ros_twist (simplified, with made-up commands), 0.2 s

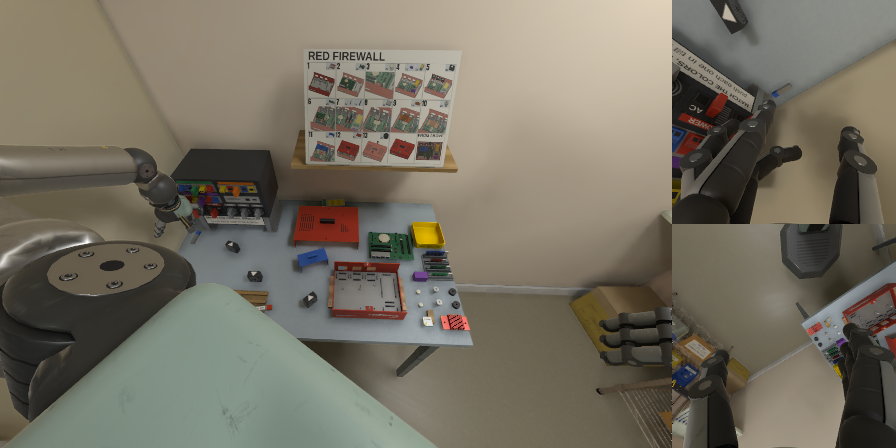R 384 -271 1329, 0 0 -100, 0 100 0, 126, tips 0 -75 145, 23 74 147, 0 74 147, -23 74 147. L 272 758 1044, 9 43 -90, -98 22 1, 119, tips 0 78 144, 23 -19 157, 0 -59 146, -23 15 133. Base. Camera 117 44 1656, 53 36 -76, 56 -83 0

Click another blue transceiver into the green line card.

right_twist: {linear: {x: 0.000, y: 0.002, z: 0.000}, angular: {x: 0.00, y: 0.00, z: 0.00}}
right_gripper: {position: 0.126}
right_thumb: {thumb_x: 0.000, thumb_y: 0.000, thumb_z: 0.000}
right_index: {index_x: 0.000, index_y: 0.000, index_z: 0.000}
right_middle: {middle_x: 0.000, middle_y: 0.000, middle_z: 0.000}
right_ring: {ring_x: 0.000, ring_y: 0.000, ring_z: 0.000}
left_twist: {linear: {x: -0.098, y: 0.077, z: -0.176}, angular: {x: 0.04, y: -0.01, z: 1.13}}
left_gripper: {position: 0.118}
left_thumb: {thumb_x: 0.000, thumb_y: 0.000, thumb_z: 0.000}
left_index: {index_x: 0.000, index_y: 0.000, index_z: 0.000}
left_middle: {middle_x: 0.000, middle_y: 0.000, middle_z: 0.000}
left_ring: {ring_x: 0.000, ring_y: 0.011, ring_z: -0.016}
cmd_vel: {linear: {x: 0.000, y: 0.000}, angular: {z: 0.00}}
